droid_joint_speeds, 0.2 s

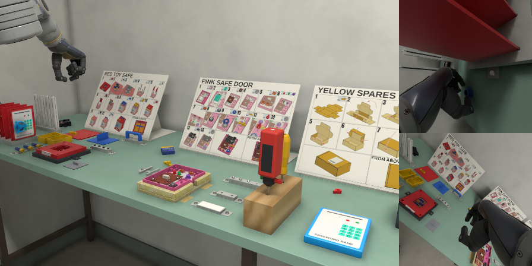R joints 82 96 -76 128 79 -69 42, 400 -241 293, 0 0 -100, 99 17 0, 4, tips 18 33 106, 18 61 108, 6 44 74, -10 40 66, -21 39 59. L joints 24 31 24 62 27 -71 -109, 555 454 8, 32 34 -88, -68 73 3, 16, tips 17 -25 107, 17 -69 108, 7 -44 74, -10 -40 66, -21 -39 60. Torso joints 621. Base. Camera -252 -1197 428, 78 56 -27, 58 -82 -1

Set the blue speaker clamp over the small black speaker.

[0.00, 0.00, 0.00, 0.00, 0.00, 0.00, 0.00, 0.95, 0.000, 0.000, 0.000, 0.000, 0.000, 0.000, 0.000, 0.000, 0.000, 0.000, 0.000, 0.000, 0.000, 0.000, 0.000, 0.00, -0.02, -0.02, 0.00, 0.00, 0.03, -0.07, 0.83, 0.000, 0.000, 0.000, 0.000, 0.000, 0.000, 0.000, 0.000, 0.000, 0.000, 0.000, 0.000, 0.000, 0.000, 0.000, 0.000, 0.000, 0.000, 0.00]
